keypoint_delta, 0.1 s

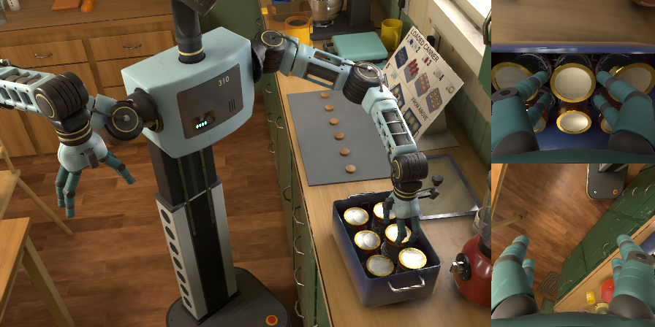R -348 672 735, 0 100 0, 76 0 64, 112, tips 19 -66 131, 19 66 131, -19 66 131, -19 -66 131. L 331 1052 928, 0 100 0, 18 0 -98, 62, tips 20 38 131, 19 -40 131, -19 -39 131, -19 38 131. Base. Camera 2081, -5 65 76, 100 8 0

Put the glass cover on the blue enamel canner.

R500500500 L515455520502499505496499495t500499500i500502500m500501500r500499500 B500500500
